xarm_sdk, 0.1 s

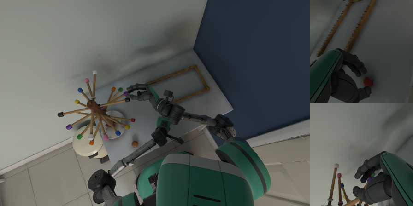R 501 33 358, 45 89 -9, 83 -45 -33, 14, tips 15 32 125, 24 61 126, 6 61 125, -10 40 66, -21 39 59. L 359 -89 32, 0 0 -100, -75 67 0, 27, tips 15 -25 125, 23 -68 125, 6 -68 125, -10 -40 66, -21 -39 60. Base. Camera 175 61 1079, 31 -14 -94, -43 -90 -1
right.set_servo_cartesian([500.6, 32.6, 357.9, -105.7, -70.1, -11.9])
right.set_gripper_position(126)
right.move_thumb(15.1, 32.1, 124.8)
right.move_index(23.9, 61.5, 125.5)
right.move_middle(5.8, 61.0, 125.4)
right.move_ring(-9.9, 40.0, 66.4)
right.move_little(-20.9, 39.1, 59.2)
left.set_servo_cartesian([358.6, -88.7, 32.5, -180.0, -0.3, -131.8])
left.set_gripper_position(243)
left.move_thumb(15.4, -25.4, 124.5)
left.move_index(23.5, -67.8, 125.4)
left.move_middle(6.4, -68.0, 125.0)
left.move_ring(-10.1, -40.3, 66.0)
left.move_little(-21.3, -38.9, 59.5)
base.move(0.0, 0.0, 0.0)

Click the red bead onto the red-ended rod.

right.set_servo_cartesian([500.6, 32.7, 357.7, -105.7, -70.1, -11.9])
right.move_thumb(15.0, 32.1, 124.8)
right.move_index(24.0, 61.6, 125.6)
right.move_middle(5.8, 61.1, 125.5)
right.move_ring(-9.9, 40.1, 66.1)
right.move_little(-21.4, 39.0, 58.9)
left.set_servo_cartesian([358.8, -88.8, 18.2, -179.9, -0.3, -131.8])
left.move_thumb(15.5, -25.2, 124.6)
left.move_index(23.5, -67.9, 125.4)
left.move_middle(6.4, -68.1, 125.0)
left.move_ring(-10.2, -40.3, 66.0)
left.move_little(-20.7, -39.1, 59.7)
base.move(0.0, 0.2, 0.0)
